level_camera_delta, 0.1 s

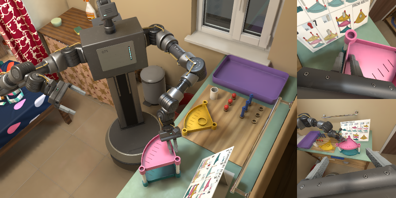R -423 915 818, 82 53 -20, -24 0 -97, 110. L 9 1269 743, 14 81 -57, -97 0 -24, 22. Base. Camera 1444, -7 75 66, 100 10 0

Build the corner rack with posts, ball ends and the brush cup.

R500500500 L500486502500499500500 B500500500
